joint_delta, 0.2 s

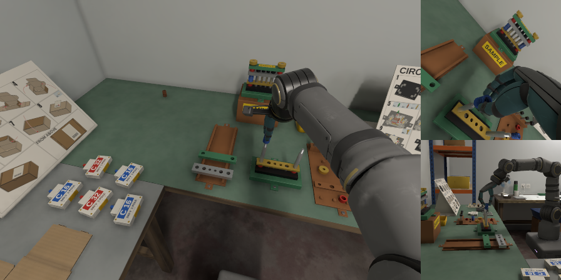R joints -24 -4 -5 98 -13 54 24, 468 118 969, -5 0 -100, 100 0 -5, 12, tips 12 26 105, 19 50 103, 4 51 103. Torso joints 368. Base. Camera 20 178 1345, 71 17 -69, 23 -97 0

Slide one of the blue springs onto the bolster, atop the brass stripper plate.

R500512501485499518496488t500514496i499495498m500495498 B500500500
